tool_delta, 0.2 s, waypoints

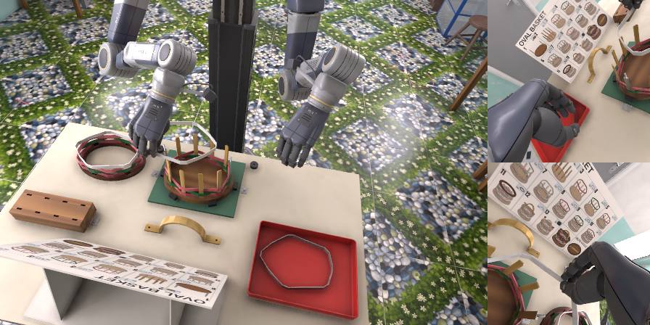R -181 637 544, -19 98 -1, -31 -7 -95, 0, tips 15 40 124, 20 51 126, 4 52 125, -13 47 121, -27 49 109. L 154 595 523, 0 100 0, 65 0 76, 18, tips 15 -31 124, 21 -63 125, 4 -63 125, -13 -64 121, -28 -65 110. Base. Camera 813, 6 77 63, 100 -7 0

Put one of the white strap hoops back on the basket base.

R540496493500501500500t502513495i500489496m500497499r500500500l500500500 L500500501500500500499t500500500m500500500l500500500 B500500500
